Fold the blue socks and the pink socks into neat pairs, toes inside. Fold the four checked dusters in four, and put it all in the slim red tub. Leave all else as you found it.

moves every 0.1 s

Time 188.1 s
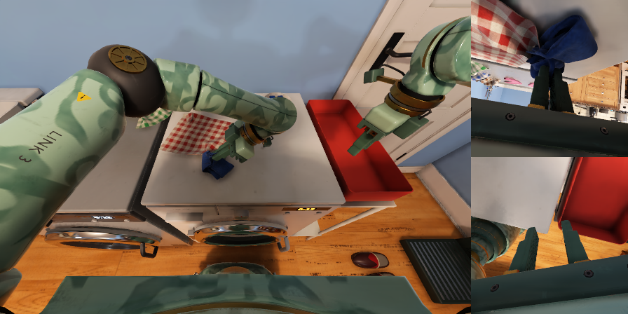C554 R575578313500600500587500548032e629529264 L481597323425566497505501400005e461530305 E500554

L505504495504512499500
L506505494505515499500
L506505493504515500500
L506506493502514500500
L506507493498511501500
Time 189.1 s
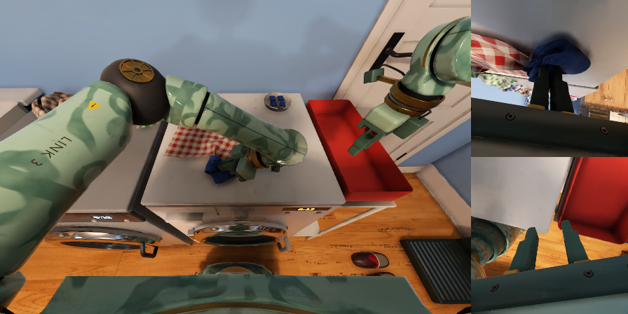C554 R575578313500600500587500548032e629529264 L487603318428566523471501404005e462534305 E500554

hold
hold
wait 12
L500499500500500500510
L500499499500500500506
L500500499500500500507
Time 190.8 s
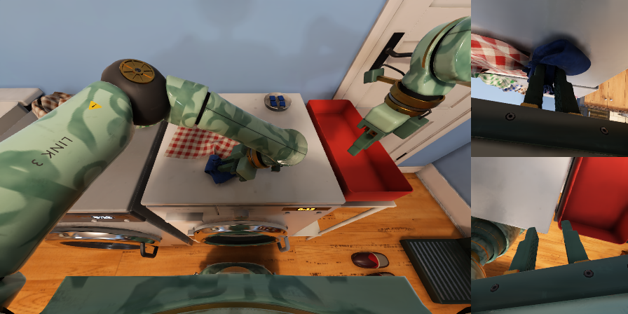C554 R575578313500600500587500548032e629529264 L487603318428566522471501404011e462534305 E500554

L500500499
hold
L501499499
L501499499500500500510
hold
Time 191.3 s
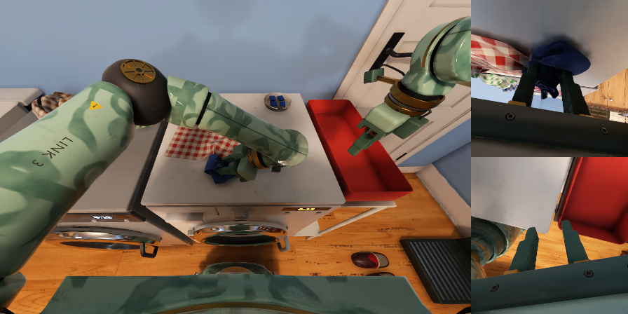C554 R575578313500600500587500548032e629529264 L487603318428566522471501404032e462534305 E500554

hold
L504496498e502500499
L510491497
L514488495
L515486495500500499503
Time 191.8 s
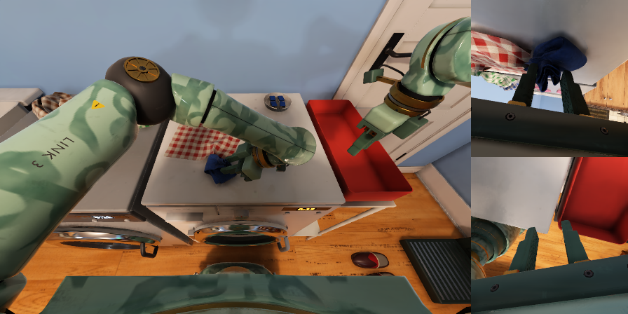C554 R575578313500600500587500548032e629529264 L491600317428566522471501404032e465532304 E500554

L514484496499500495500
L514482497498499491500
L514481498497498487500
L515481498497497484500
L515480499497497482500e479498507
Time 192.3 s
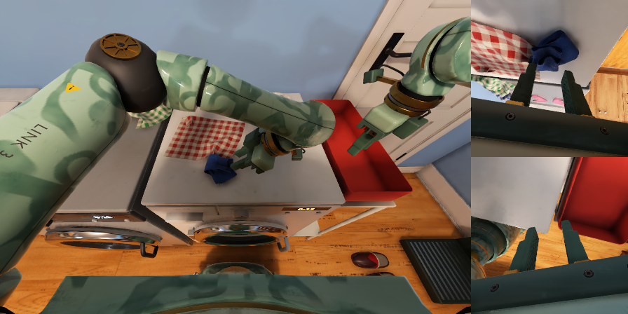C554 R575578313500600500587500548032e629529264 L498591315441579518473502404035e462527304 E500554

L514480499497497483500e480499506
L509487500498498489500e486502504
Le496501501
hold
L500500499
